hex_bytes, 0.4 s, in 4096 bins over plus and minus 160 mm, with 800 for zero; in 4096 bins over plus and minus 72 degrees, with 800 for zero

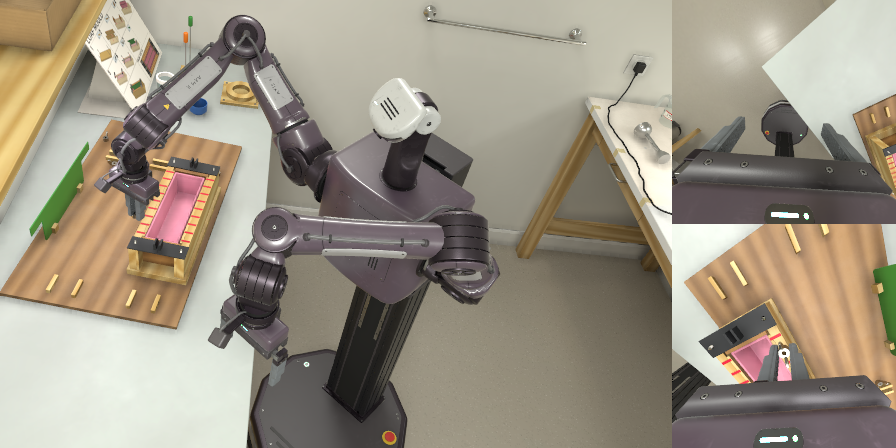R -295 1117 1108, 0 100 1, -87 0 49, 15. L 14 953 628, 0 100 0, -75 0 66, 110. Base. Camera 1280, 12 69 71, 99 -17 0

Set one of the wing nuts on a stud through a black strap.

9926B68C6801809731FFE801801800800800800000800800800
